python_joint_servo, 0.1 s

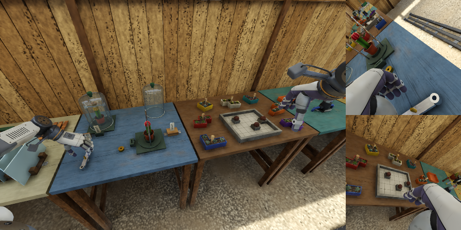R joints 80 46 -51 106 -119 99 -134, 582 -228 384, 0 0 -100, 100 0 0, 96, tips 15 -12 123, 21 106 124, 4 106 125, -13 107 122, -28 104 102. L joints 29 77 -47 56 129 -74 -102, 420 603 64, 0 0 -100, -44 90 0, 54, tips 15 -12 124, 21 -81 126, 4 -81 125, -13 -82 122, -28 -84 109. Torso joints 759. Base. Camera 133 26 663, 75 23 -61, 29 -96 0
right.servo_j([1.395, 0.811, -0.894, 1.844, -2.080, 1.720, -2.337])
right.gripper.move(0.096)
right.move_thumb(0.015, -0.012, 0.123)
right.move_index(0.021, 0.106, 0.124)
right.move_middle(0.004, 0.106, 0.125)
right.move_ring(-0.013, 0.107, 0.122)
right.move_little(-0.028, 0.104, 0.102)
left.servo_j([0.514, 1.350, -0.816, 0.978, 2.248, -1.291, -1.786])
left.gripper.move(0.054)
left.move_thumb(0.015, -0.012, 0.124)
left.move_index(0.021, -0.081, 0.126)
left.move_middle(0.004, -0.081, 0.125)
left.move_ring(-0.013, -0.082, 0.122)
left.move_little(-0.028, -0.084, 0.109)
torso.move(0.759)
base.move(0.000, 0.000, 0.000)

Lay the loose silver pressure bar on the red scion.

left.servo_j([0.516, 1.345, -0.816, 0.968, 2.242, -1.297, -1.791])
left.move_index(0.021, -0.081, 0.125)
left.move_little(-0.027, -0.084, 0.109)
